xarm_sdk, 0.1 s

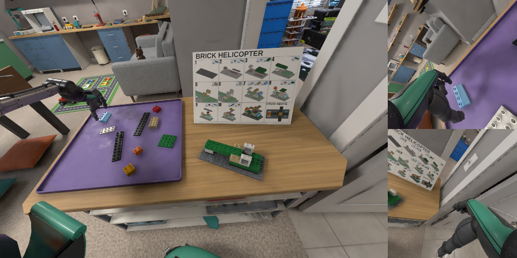R 390 -303 357, 0 0 -100, 100 -1 0, 96, tips 15 -12 123, 21 106 124, 4 106 125, -13 107 122, -28 104 102. L 520 696 53, -7 16 -98, -94 -33 1, 52, tips 15 -1 124, 15 -92 125, 7 -44 74, -10 -40 66, -21 -39 60. Base. Camera 180 33 460, 63 30 -71, 36 -93 -8
right.set_servo_cartesian([390.1, -302.6, 356.9, -179.8, -0.2, 89.3])
right.set_gripper_position(850)
right.move_thumb(15.0, -12.0, 123.1)
right.move_index(21.1, 105.7, 124.2)
right.move_middle(3.9, 106.3, 125.3)
right.move_ring(-12.5, 106.7, 121.6)
right.move_little(-28.2, 104.4, 102.2)
left.set_servo_cartesian([520.1, 696.4, 53.4, 179.4, 10.2, -70.8])
left.set_gripper_position(462)
left.move_thumb(15.1, -0.8, 124.2)
left.move_index(14.9, -92.3, 125.3)
left.move_middle(6.5, -43.7, 74.2)
left.move_ring(-10.2, -40.5, 65.6)
left.move_little(-21.1, -39.0, 59.7)
base.move(0.0, 0.0, 0.0)

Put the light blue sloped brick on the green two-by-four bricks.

right.set_servo_cartesian([390.1, -302.8, 356.9, -179.8, -0.2, 89.4])
left.set_servo_cartesian([521.0, 696.3, 52.4, 179.4, 10.6, -70.8])
left.move_thumb(15.1, -1.1, 124.1)
left.move_index(14.9, -92.5, 125.3)
left.move_middle(6.1, -43.7, 73.8)
left.move_ring(-10.3, -40.6, 65.4)
left.move_little(-21.1, -39.5, 59.3)
base.move(0.0, -0.1, 0.0)
